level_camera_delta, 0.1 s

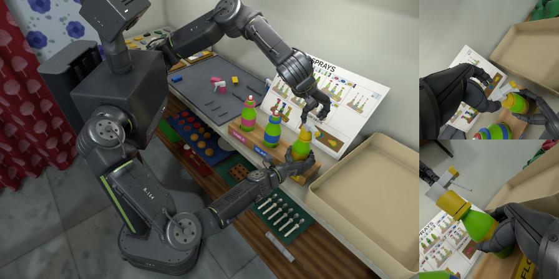R 289 644 572, 39 0 92, 92 0 -39, 51, tips 12 8 105, 17 71 105, 3 72 105, -10 72 102, -23 70 92. L 294 498 573, -1 100 0, -95 -1 -32, 44, tips 13 -11 104, 20 -67 106, 5 -68 105, -9 -34 55, -18 -33 50. Base. Camera 1569, -3 71 70, 100 4 0

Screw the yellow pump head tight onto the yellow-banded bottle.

R500500500500500500485t502534492i499481497m500490498r500496500l500497500 L500504500500500500498t499498500i500502500m500502500r500500500l500500500 B500500500
